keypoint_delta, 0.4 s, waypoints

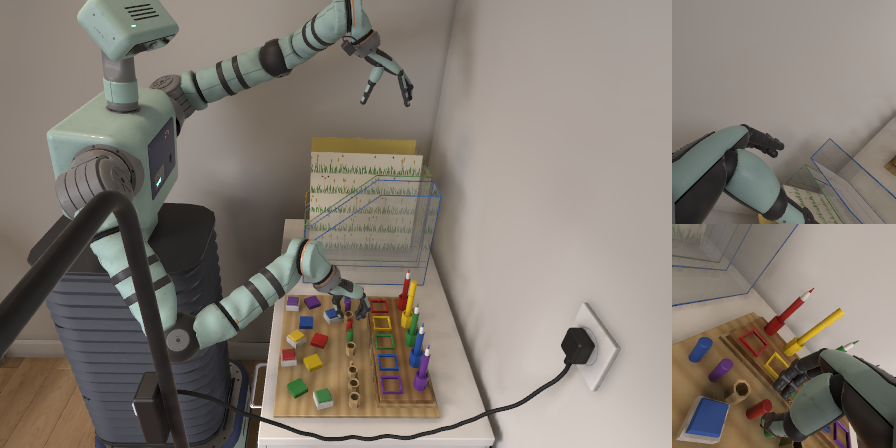R 68 736 762, 4 100 0, 100 -4 3, 26, tips 13 20 104, 20 58 105, 6 59 105. L 128 310 1006, 0 100 0, -100 0 -3, 81, tips 13 10 103, 18 -89 104, 3 -90 105. Camera 799, 3 54 84, 100 -5 0

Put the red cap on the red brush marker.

R500507500495501499504501500t500500500i500500500m499500499 L500500500
